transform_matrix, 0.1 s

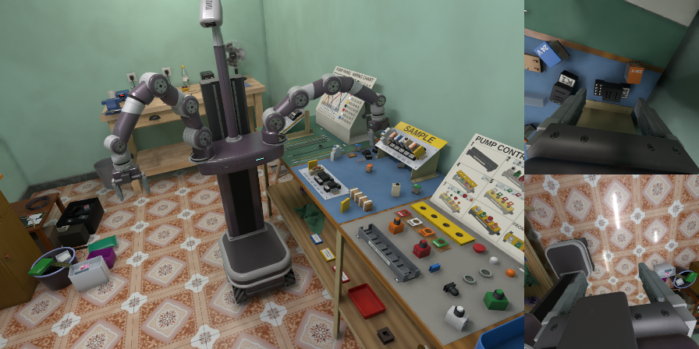R 240 -496 141, 0 0 -100, 0 -100 0, 94. L 176 734 59, 11 9 -99, -8 99 8, 86. Base. Camera 1386 -256 776, -83 22 -51, 31 94 -10
right matrix: 1.000 0.000 -0.001 0.240 0.000 -1.000 0.000 -0.496 -0.001 0.000 -1.000 0.141; gripper: 0.094
left matrix: -0.991 -0.077 0.111 0.176 -0.067 0.994 0.087 0.734 -0.117 0.079 -0.990 0.059; gripper: 0.086
base: 0.000 0.000 0.000

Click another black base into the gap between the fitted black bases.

right matrix: 1.000 0.000 -0.001 0.240 0.000 -1.000 0.001 -0.496 -0.001 -0.001 -1.000 0.141
left matrix: -0.991 -0.077 0.111 0.176 -0.067 0.994 0.086 0.735 -0.117 0.078 -0.990 0.057
